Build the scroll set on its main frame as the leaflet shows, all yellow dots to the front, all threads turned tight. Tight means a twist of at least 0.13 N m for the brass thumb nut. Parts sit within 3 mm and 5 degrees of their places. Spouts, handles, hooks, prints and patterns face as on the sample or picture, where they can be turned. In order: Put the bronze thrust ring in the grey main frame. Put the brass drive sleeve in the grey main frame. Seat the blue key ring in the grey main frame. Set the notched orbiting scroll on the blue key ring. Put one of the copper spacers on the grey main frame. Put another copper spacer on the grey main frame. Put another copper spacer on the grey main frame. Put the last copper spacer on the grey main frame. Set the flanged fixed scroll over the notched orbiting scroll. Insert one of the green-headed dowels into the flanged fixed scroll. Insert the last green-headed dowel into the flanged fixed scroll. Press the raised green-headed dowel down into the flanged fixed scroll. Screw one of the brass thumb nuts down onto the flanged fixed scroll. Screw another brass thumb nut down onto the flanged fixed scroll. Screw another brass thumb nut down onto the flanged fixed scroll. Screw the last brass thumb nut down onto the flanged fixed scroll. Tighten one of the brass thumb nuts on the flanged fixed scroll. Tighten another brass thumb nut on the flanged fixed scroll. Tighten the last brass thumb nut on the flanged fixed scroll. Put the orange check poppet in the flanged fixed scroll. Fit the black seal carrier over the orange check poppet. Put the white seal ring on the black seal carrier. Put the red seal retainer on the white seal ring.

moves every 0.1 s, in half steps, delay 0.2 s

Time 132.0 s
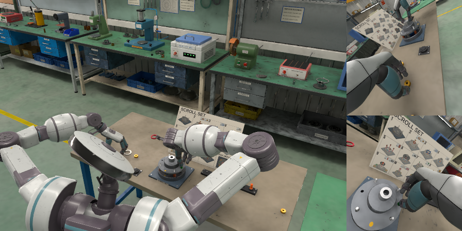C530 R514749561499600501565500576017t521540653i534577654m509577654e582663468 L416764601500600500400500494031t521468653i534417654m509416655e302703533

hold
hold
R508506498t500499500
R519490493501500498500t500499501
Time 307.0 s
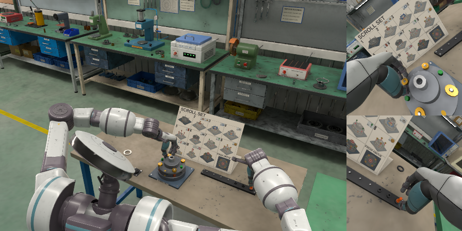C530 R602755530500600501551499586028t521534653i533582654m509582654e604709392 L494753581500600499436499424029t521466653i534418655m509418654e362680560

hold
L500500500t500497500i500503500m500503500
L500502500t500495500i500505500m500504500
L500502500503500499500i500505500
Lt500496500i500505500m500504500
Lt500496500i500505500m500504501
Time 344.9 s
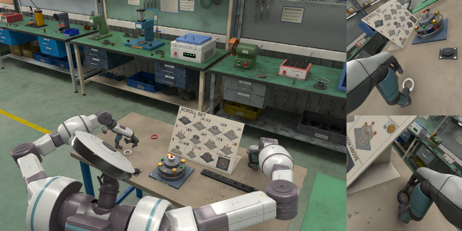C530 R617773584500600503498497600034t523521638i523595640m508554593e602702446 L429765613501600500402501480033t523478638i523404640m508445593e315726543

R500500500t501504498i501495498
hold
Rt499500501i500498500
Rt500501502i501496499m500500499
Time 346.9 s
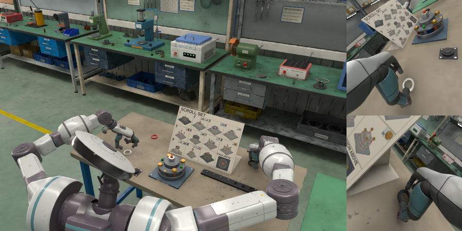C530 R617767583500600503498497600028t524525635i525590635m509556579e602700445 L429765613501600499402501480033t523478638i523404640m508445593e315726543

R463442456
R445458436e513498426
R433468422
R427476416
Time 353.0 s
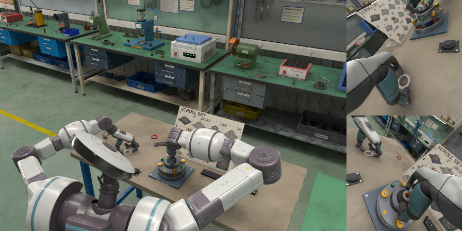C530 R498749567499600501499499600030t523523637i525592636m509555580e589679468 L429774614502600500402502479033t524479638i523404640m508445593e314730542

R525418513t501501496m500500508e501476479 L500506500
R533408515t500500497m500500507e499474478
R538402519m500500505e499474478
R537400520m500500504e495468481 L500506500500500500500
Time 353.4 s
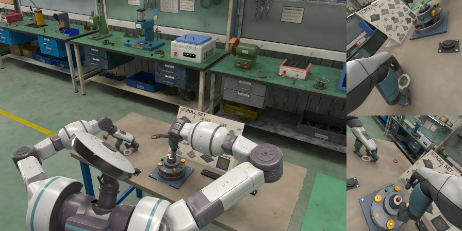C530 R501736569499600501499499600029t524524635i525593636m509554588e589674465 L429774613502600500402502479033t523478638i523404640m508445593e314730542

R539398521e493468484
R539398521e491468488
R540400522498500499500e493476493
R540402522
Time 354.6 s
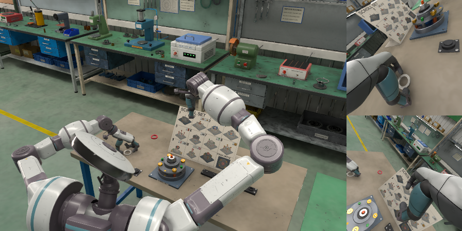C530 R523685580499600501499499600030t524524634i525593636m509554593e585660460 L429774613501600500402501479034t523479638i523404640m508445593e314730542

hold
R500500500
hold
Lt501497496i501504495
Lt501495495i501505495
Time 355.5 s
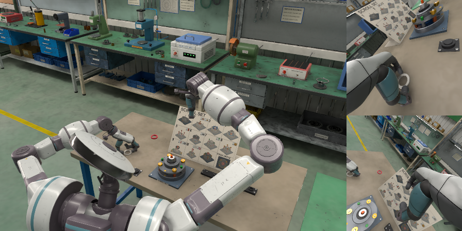C530 R523685580499600501499499600030t524524634i525593636m509554593e585660460 L429775613502600500402502479027t524474633i525409635m508445593e314730542

Lt500499502i500502499m500500498
Lt500497500i500504499m500500497
Lt500496497m500500496
L500502500
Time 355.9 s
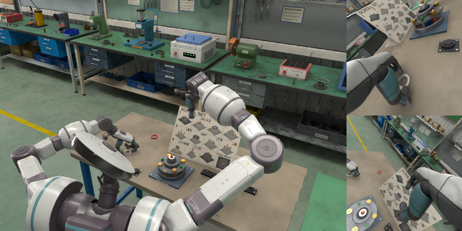C530 R523685580499600501499499600030t524524634i525593636m509554593e585660460 L429775613502600500402502479026t524475635i525412635m508445592e314730542

Lt501496498i501505499m500500498
Lt500495499m500500498
Li501506499m501500497
hold
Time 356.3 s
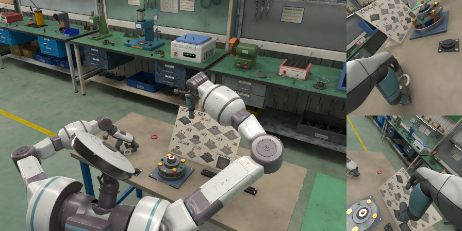C530 R523685580499600501499499600030t524524634i525593636m509554593e585660460 L429774613502600500402502479025t524474634i525412635m508445588e314730542

L500500500t500494498i501507498m500500497
L500496500
L508486495t500492497i501508497m500500498
L519472488
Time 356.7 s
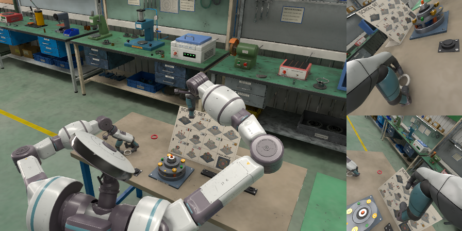C530 R523685580499600501499499600030t524524634i525593636m509554593e585660460 L429774613502600500402502479025t524474634i525412635m509445585e314730542

L537458474t500491497i501510497m500500498
L558448458500502500500
L575444447500504500500t501490497i502511497m500499497e532480524
L582444442500504500500e539476528
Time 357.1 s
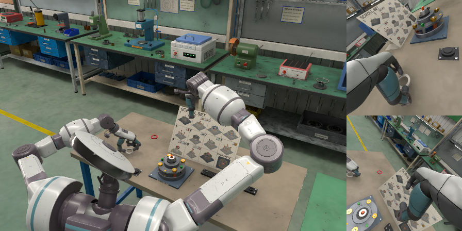C530 R523685580499600501499499600030t524524634i525593636m509554593e585660460 L434768610502600500402502479025t524474634i525412635m509445583e315728543

L583442441500504500500t500489497i502512496m500499498e541472530
L584442439500504500500
L583442441500504500500
L586446440498504499500
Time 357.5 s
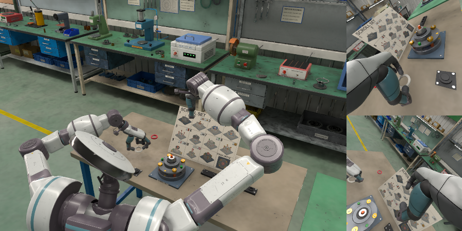C530 R523685580499600501499499600030t524524634i525593636m509554593e585660460 L451757598502600500402502481026t524474634i525412636m509444580e322724548

L589452439498504499500e563478531
L590458438498504499500e566476531
L591460436500506500500e573474531
L592464434e574478529
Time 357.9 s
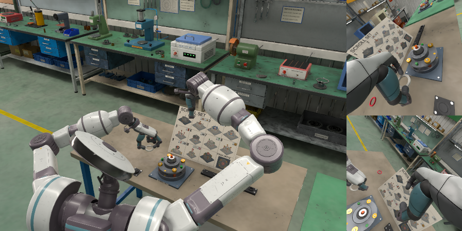C530 R523685580499600501499499600030t524524634i525593636m509554593e585660460 L469746587502600500401501484026t524474634i525412636m509444580e334720555

L591464436501504498500e578476526
L588470437499504497500e580478523
L576480445
L558498458500502500500
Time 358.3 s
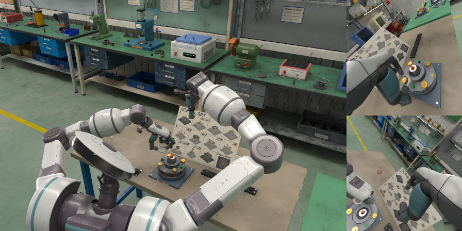C530 R523685580499600501499499600030t524524634i525593636m509554593e585660460 L490738572502600500401502487026t524474634i525412636m509444580e353713562

L537514474500502500500
L517520487
L504518498
hold
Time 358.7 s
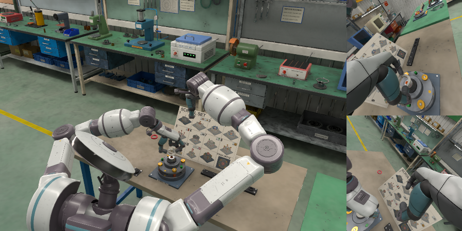C530 R523685580499600501499499600030t524524634i525593636m509554593e585660460 L499739566501600500401501489026t524474634i525412636m509444580e361713564

R500500500
hold
hold
L500504500496500500500t501487496i502514494m500500499
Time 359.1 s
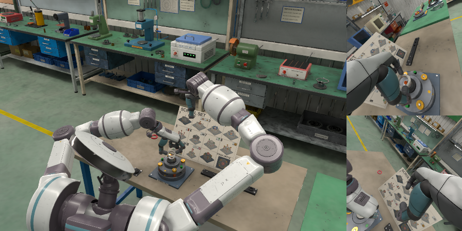C530 R523685580499600501499499600030t524524634i525593636m509554593e585660460 L498740566502600500401502489026t524474634i525412636m509444580e361714564

L499508502492500498500t501484495i502516493
L498514503486500496500i503517493
L500518504482500496500t501483495
L500518504482500496500
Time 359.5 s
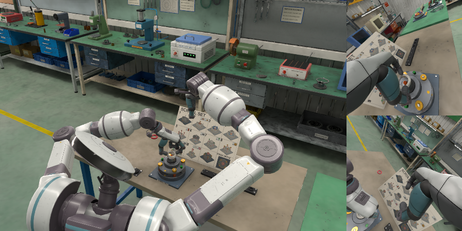C530 R523685580499600501499499600030t524524634i525593636m509554593e585660460 L498742566503600495401503489026t524474635i525412635m509444579e360717564

L501518503488500497500
L499516502494500499500
L498516499
L500514500
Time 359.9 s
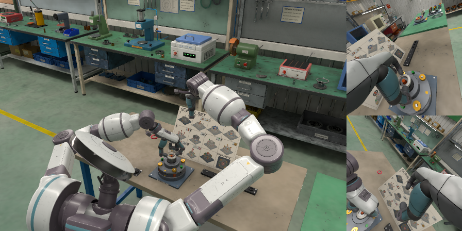C530 R523685580499600501499499600030t524524634i525593636m509554593e585660460 L499745566505599485401504489026t524474635i526413636m509444579e360721563

L500518500e498502499
L500520500
L500520500
L500520500
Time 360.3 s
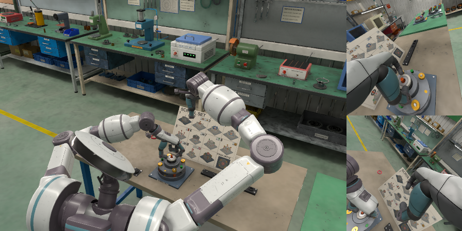C530 R523685580499600501499499600030t524524634i525593636m509554593e585660460 L498748566506599485401504489026t524474635i526413636m509444579e359722563

L500518500
L500516500
L500518500
hold
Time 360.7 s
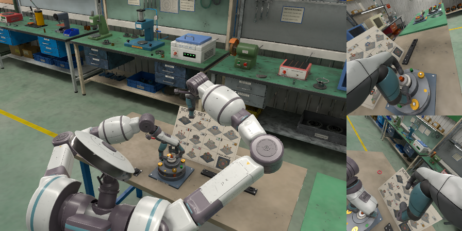C530 R523685580499600501499499600030t524524634i525593636m509554593e585660460 L498750566506599486401504489026t524474634i526412636m509444579e359723563

hold
L500508500t501491498i501509497
L500500500t500499500i500500501
Lt500501500i500499500
L500500500
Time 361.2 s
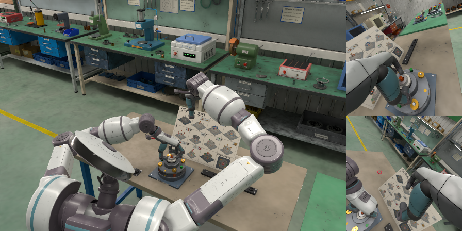C530 R523685580499600501499499600030t524524634i525593636m509554593e585660460 L498750566506599485401504489026t524474634i526412635m509444579e359723563

L500500500t500502500i500498500
L500498500t500502500i500498500
L499490502503500499500t499505504i499495502m500500501
L496482510t499503503i498495503m500501506
L485478528m500502509
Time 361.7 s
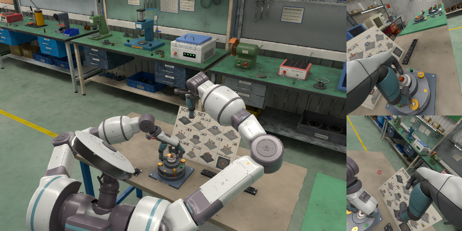C530 R523685580499600501499499600030t524524634i525593636m509554593e585660460 L498750566505599485401504489029t524476634i526410635m509444579e359723563

L471484550502500501500t500500499m500502509
L457494574503498502500t500499499m500500507e473492495
L449506591503498502500m500500505e469496493
L444512599503498502500e467500492
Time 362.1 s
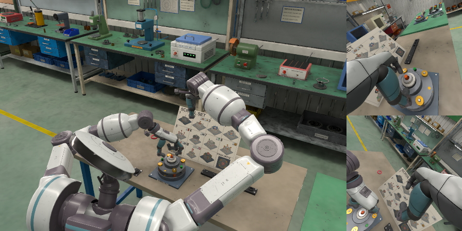C530 R523685580499600501499499600030t524524634i525593636m509554593e585660460 L496746571506599487401504489033t524479637i524406638m509446587e357722563

L445512602506500501500m500500502e472502492
L446512600506500501500
L447512601506498501500
L453518603505498503500
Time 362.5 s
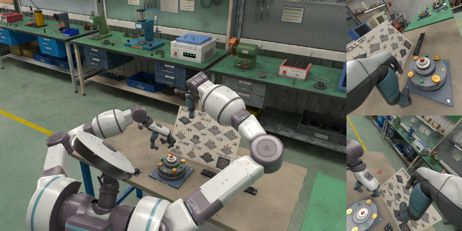C530 R523685580499600501499499600030t524524634i525593636m509554593e585660460 L484748590505599489401503488032t524478636i524406638m509446592e351722561

L462524604505498503500
L477528606506498501500e528504508
L485532608506498501500e538498511
L489534610508500502500
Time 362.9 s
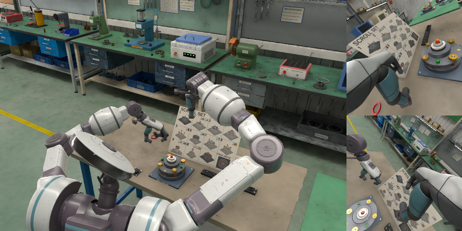C530 R523685580499600501499499600030t524524634i525593636m509554593e585660460 L475751611504600492401503487032t523478636i524406638m509446593e351724561

L491536610
L491534610508498502500
L492534608
L493534596508498502500e569492510
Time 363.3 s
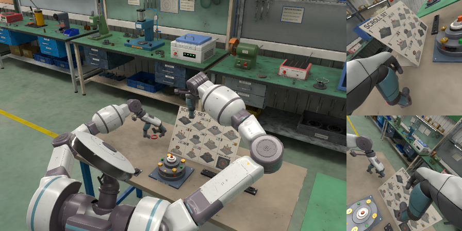C530 R523685580499600501499499600030t524524634i525593636m509554593e585660460 L471759636503600496401502487032t523478636i524406638m509446593e364725564

L494534578
L497526550
L500520526503498502500
hold
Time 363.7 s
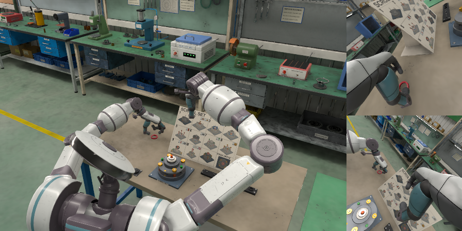C530 R523685580499600501499499600030t524524634i525593636m509554593e585660460 L469766654502600498401502486032t523478636i524406638m509446593e377724566

L501502503
hold
hold
hold
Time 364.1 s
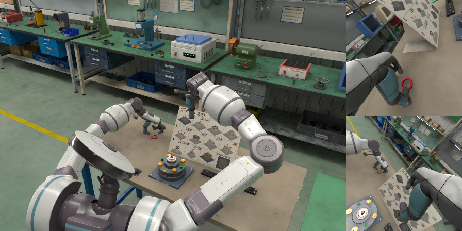C530 R523685580499600501499499600030t524524634i525593636m509554593e585660460 L469768657501600500401501485032t523478636i524406638m509446593e378724566

L500500500
hold
L500504500
L500510500
L500518500
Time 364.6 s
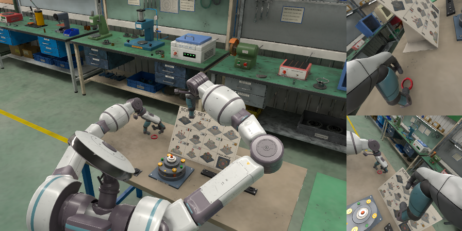C530 R523685580499600501499499600030t524524634i525593636m509554593e585660460 L469768657501600500401501485032t523478636i524406638m509446593e378724566

L500524500501500498500
L500526500
L499524502
L500518500
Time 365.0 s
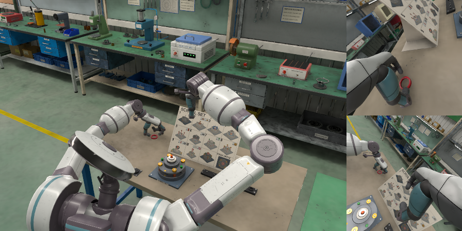C530 R523685580499600501499499600030t524524634i525593636m509554593e585660460 L469772657502600500401502485032t523478636i524406638m509446593e378727565

L500514500
hold
hold
Lt501497497i501503497
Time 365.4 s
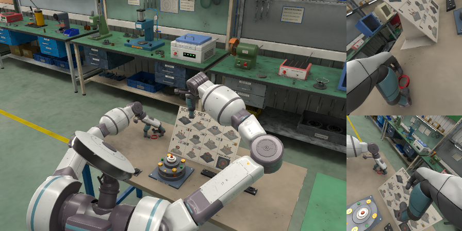C530 R523685580499600501499499600030t524524634i525593636m509554593e585660460 L469774657502600500401502485032t524478636i524406638m509446593e378728565

L500506500t501495497i501505497
hold
Lt500497499i500503499
Li501505500
Li501505500
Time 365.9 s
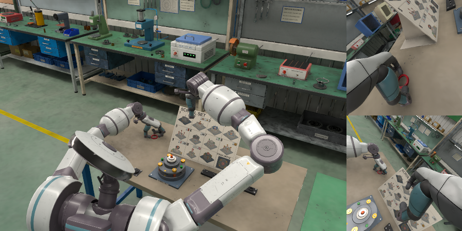C530 R523685580499600501499499600030t524524634i525593636m509554593e585660460 L469775657502600500401502485026t524474633i525410635m509446593e378729565

Li500501500
Lt500496499i500502499m500500499
Lt501492498i501506497m500501496
Lt501490497i501509496
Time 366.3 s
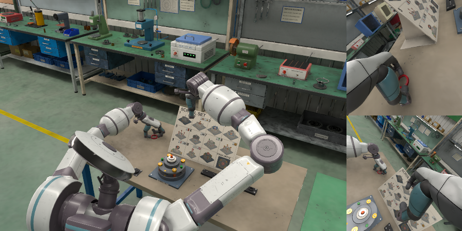C530 R523685580499600501499499600030t524524634i525593636m509554593e585660460 L469775657502600500401502485024t524473633i525413635m509446593e378729565

Lm500500496
Lt500492498i501508497m500500496
Lt500495499i501505499m500500496
Lm500500496
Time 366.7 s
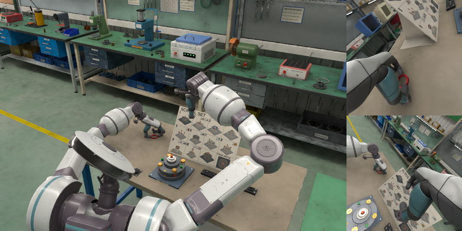C530 R523685580499600501499499600030t524524634i525593636m509554593e585660460 L469775657502600500401502485022t524472633i525412635m509447589e378729565

Lm500500496
Lm500500496
L500500500
L500496500m500499497
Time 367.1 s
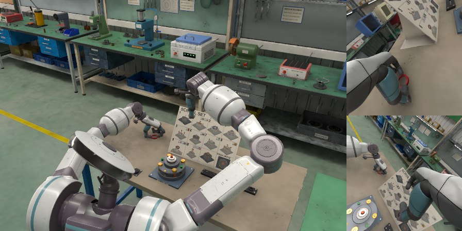C530 R523685580499600501499499600030t524524634i525593636m509554593e585660460 L469775657502600500401502485023t524472633i525412636m509446584e378729565

L501484498
L501470494500502500500
L506458478500506500500m500499499e486480501
L513452456500510500500e474480500
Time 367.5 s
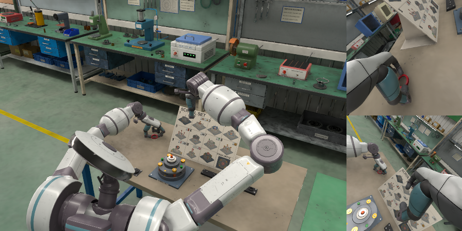C530 R523685580499600501499499600030t524524634i525593636m509554593e585660460 L469774656502600500401502485023t524472633i525412636m509446580e378728565

L521450431498516499500e466488498
L527450411498520499500i500506498e463492499
L530454401497524501500t501493498i501507497
L533454396499524502500t500492498i501508497
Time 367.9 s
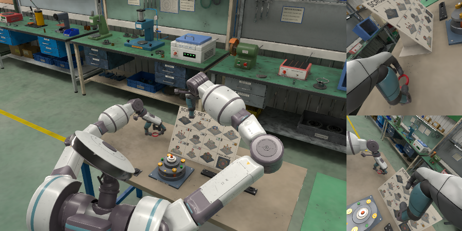C530 R523685580499600501499499600030t524524634i525593636m509554593e585660460 L472764646502600500400502494023t524472633i525412636m509445579e371725565

L533456396498524499500t500491498i501509497
L533456396498524499500t500490497i501510497e487494499
L532458398497524501500t501489496i502511496e491488499
L532460395497524501500e497488501
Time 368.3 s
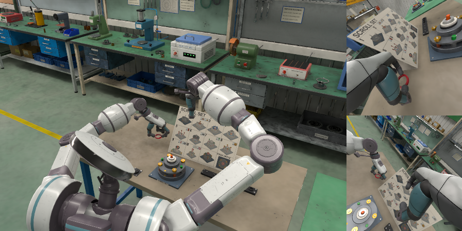C530 R523685580499600501499499600030t524524634i525593636m509554593e585660460 L478756628501600501400501508023t524472634i525412635m509445579e367724565

L533466393497526501500e500492500
L535470393498526499500e506496501
L535476390497526501500e515500502
L535476390496526500500e520500503
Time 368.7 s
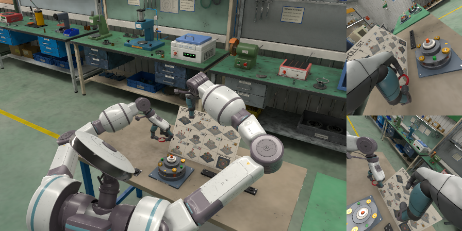C530 R523685580499600501499499600030t524524634i525593636m509554593e585660460 L485747607501600500403501525023t525472633i525412635m509445579e365722564

L536476391497526498500e520498503
L535476390498526499500
L532480398497524501500
L528488412497520501500
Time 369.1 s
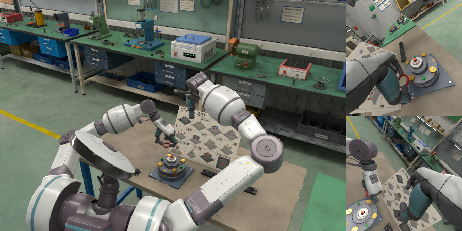C530 R523685580499600501499499600030t524524634i525593636m509554593e585660460 L492743585502600499409502542023t525472633i525412635m509445579e368721565

L520498437498514499500
L513504463498508499500t500491497i501509496
L505506484498504499500t500492498i501508497
Lt500495498i501505498m500499499e502496501
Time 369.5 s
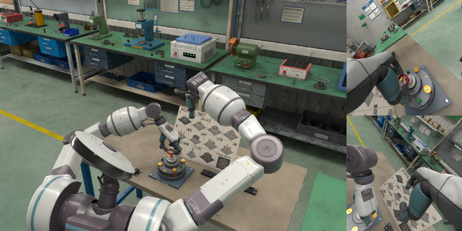C530 R523685580499600501499499600030t524524634i525593636m509554593e585660460 L498740567502600499416502554023t525472633i525412635m509445579e373722565

hold
hold
Lt500495499
hold
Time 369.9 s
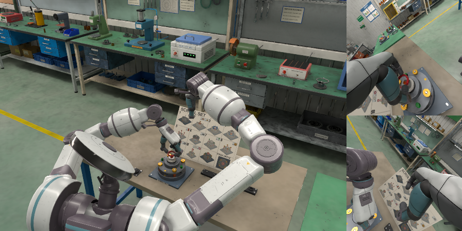C530 R523685580499600501499499600030t524524634i525593636m509554593e585660460 L498741565502600499417502556024t525472633i525412635m509444578e373722566

L500504500
L500508500
L500514500502500501500
L499518502
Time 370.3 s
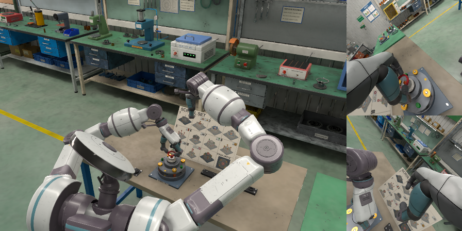C530 R523685580499600501499499600030t524524634i525593636m509554593e585660460 L498741565502600498417502555024t525472634i525412635m509444578e373722566

L499520502
L500518500
L500516500
L498514499
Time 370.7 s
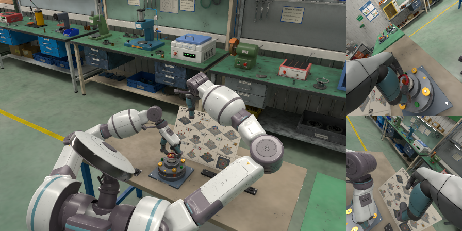C530 R523685580499600501499499600030t524524634i525593636m509554593e585660460 L498745565501600499417502555024t525472634i525412635m509444578e373724565

L498512499502500501500
L500512500
hold
L500506500
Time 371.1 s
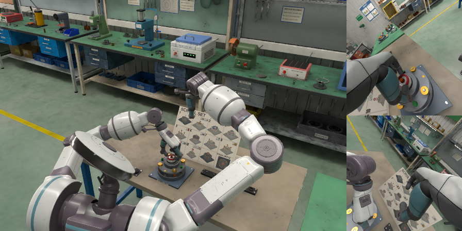C530 R523685580499600501499499600030t524524634i525593636m509554593e585660460 L498747565501600500417501555024t525472634i525412635m509444578e372725565

hold
L500502500
hold
hold
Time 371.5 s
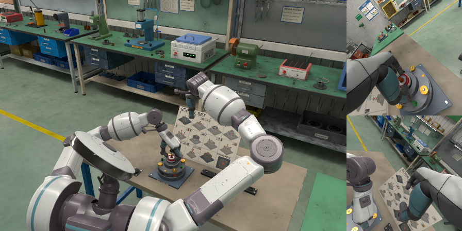C530 R523685580499600501499499600030t524524634i525593636m509554593e585660460 L498748565501600500417501555024t524472634i525412635m509444578e372726565

L500500500t500498499i500503499
Lt500500501i500501500
Lt500501500i500499500
hold
Lt500501500i500498500
L500498500t500501500i500499500
L500490500
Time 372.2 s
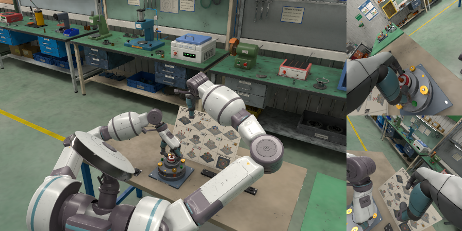C530 R523685580499600501499499600030t524524634i525593636m509554593e585660460 L498748565501600500417501555025t524473634i525411635m509444578e372726565

L496478500500498500500m500501504
L482462498500492500500m500502508
L464448497500484500500m500502509e457468497
L444440496500474500500m500501509e431462493
